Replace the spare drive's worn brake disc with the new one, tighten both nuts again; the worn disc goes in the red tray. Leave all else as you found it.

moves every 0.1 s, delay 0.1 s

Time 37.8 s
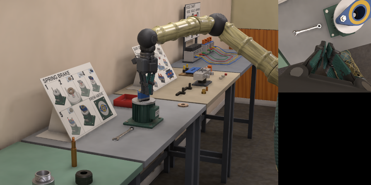C514 R509622733500600500593499538006e594552817

R500544481500546501500e491496483
R500548489499544500500e491499486
R500550495499541500500e492502489
R499549498499538501500e491504490
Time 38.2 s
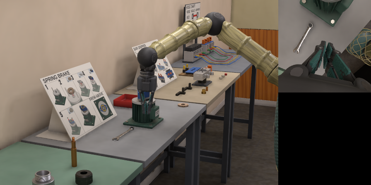C514 R509646727500600500594500465006e590552810

R499543500499530501500e492505492
R500534500500521500500e493505493
R501523500500511500500
R501515500
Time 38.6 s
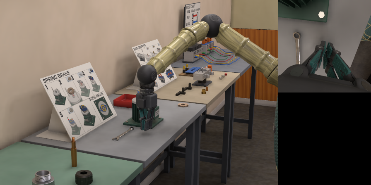C514 R509659727500600500581500441005e587554807

R500511500
R500510500
R500506500
hold
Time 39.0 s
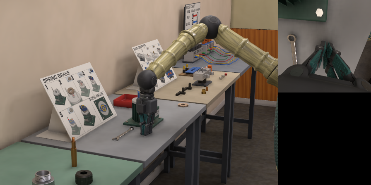C514 R509662727500600500581500442005e586555806

hold
R500501499
R500500499500500500520
hold
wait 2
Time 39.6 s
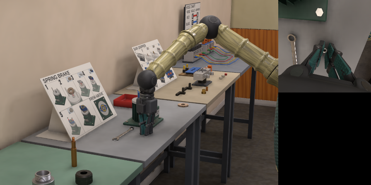C514 R508662727500600500581500442026e586555806

hold
hold
R500491499
R500479499500502500500e506492501
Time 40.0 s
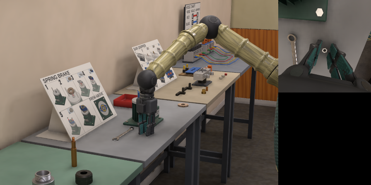C514 R508661727500600500581500442026e586554806

R500465500500514500500e511483499
R500456500500527500504e516473493
R500451500500537500500e520466488
R500449501500544500500e522464484
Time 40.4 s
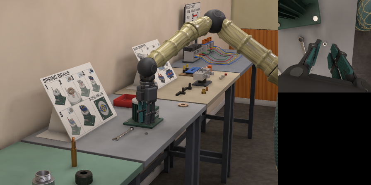C514 R508640727500600500548500412030e593544804

R499450504500548500500e523465483
R498452509499550500504e524466482
R497456514499551499500e524469483
R496461519500550499500e522473484
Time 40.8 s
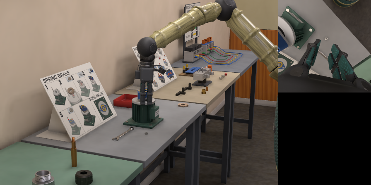C514 R507622731500600499483499402034e603529796

R494472527500548500500e519478488
R493480534500547500504e517483490
R491488541500546500500e513488493
R490495544500545500500e509491494
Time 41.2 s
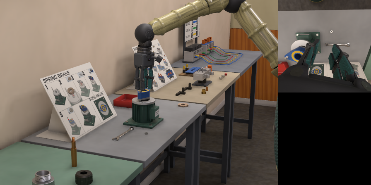C514 R503612748500600500417500445038e611521792

R491502538500541500500e505493494
R494505529500533500500
R497508516500522500500
R499510506501512500500
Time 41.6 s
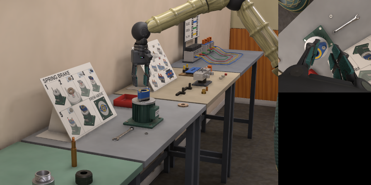C514 R501615759500600499401500485038e612519790

R499507501501505500500
hold
R501500500
R501500500
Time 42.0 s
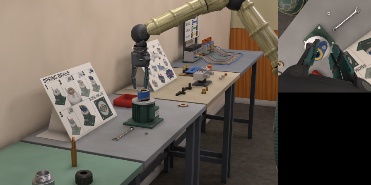C514 R501616759500600500401500488038e611519789

R500500499500501500500
R500501499500509500500
R500502500500518500495
R500502499500529500500e501494481
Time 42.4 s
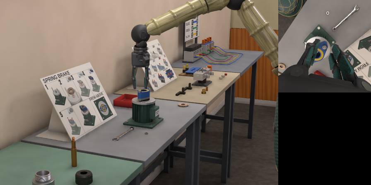C514 R501617759500600500400500501036e612518786

R500502499500538500492
R500503499500543500500e501491469
R500503499500544500496
R501504500500538500500
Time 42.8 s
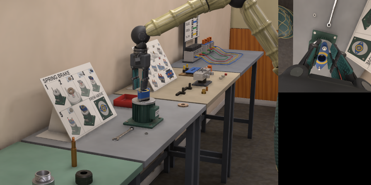C514 R501619759500600500424500565024e612515773

R500504500500530500500
R500506500500518500500e498500489
R500509500500507500500
R500507501
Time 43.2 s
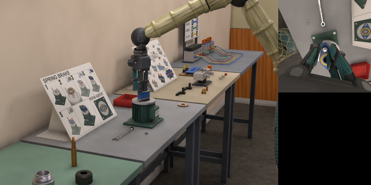C514 R501621759500600500441500581024e611514766

R500502500500500500497
hold
hold
hold
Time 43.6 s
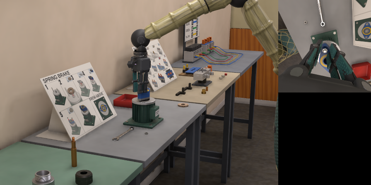C514 R501622759500600500441500581024e611514766

R500500500500500500497
hold
hold
hold
R501500499500500500479
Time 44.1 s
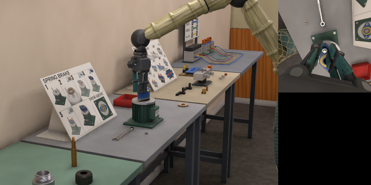C514 R501622759500600500441500581017e611514766

hold
R500499499
hold
R500499499500492500500
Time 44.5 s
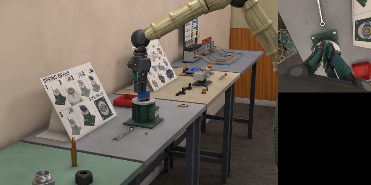C514 R501622759500600500441500581006e611514766

R500499499500478500500
R500499499500464500500e501505530
R500499499500450500500
R500499499499443500500
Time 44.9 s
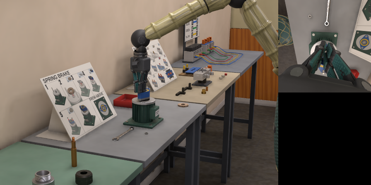C514 R501622759500600501406500533006e610516777

R500499499499442500500e498515546
R500499499500443500500
R500499499500443500500e496519541
R500499499500443500500
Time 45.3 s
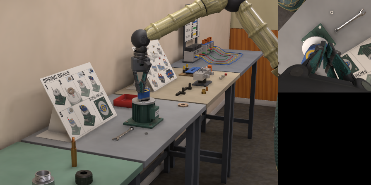C514 R501622759500600501414500450006e609523794

R500499499500443500500e495521536
R500499499500443500500
R500499499500444500500e494523530
R500500499500443500500
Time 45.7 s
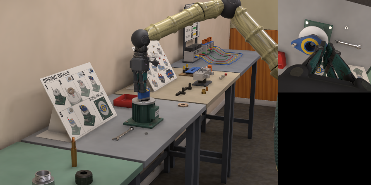C514 R501622759500600500482500402006e607532808

R500500499500443500500e493523524
R500500499500444500500
R500500499500445500500e494522520
R500500499501446500500
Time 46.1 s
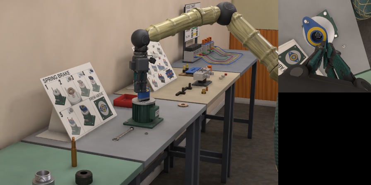C514 R501622759500600500553500415006e604542818

R500500499501446500500e493521516
R500500499500446500500
R500500500500446500500e494520514
R500500499501446500500
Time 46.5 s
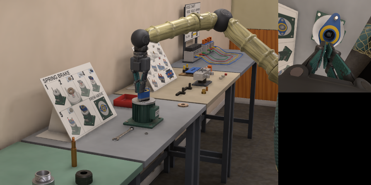C514 R501622759500600500600500492006e602550824

R500500499500446500500e495519512
R500500499500446500500
R500500499501446500500e495518509
R500500499500449501500
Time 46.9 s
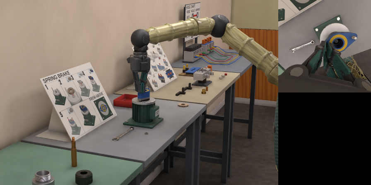C514 R501622759500600500574500567006e599558829

R500500499500461500500
R500500499500475500500e498508504
R500500499500487501500
hold
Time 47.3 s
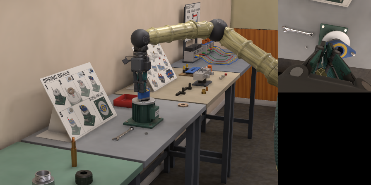C514 R501622759500600500548500587006e598562830

hold
hold
hold
R500500500500500500516
hold
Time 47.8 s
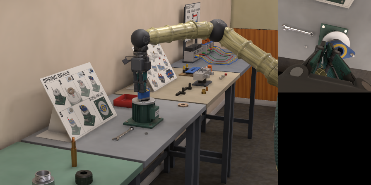C514 R501622759500600500549500587007e598562830

hold
hold
R501500499500508501500
R501500499500522501500
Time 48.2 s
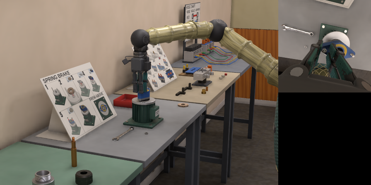C514 R501622759500600500553500585022e598561830

R500499499500536500500e503491496
R500499499500547500500
R500500500499552500500e505485493
R500499500499553500500
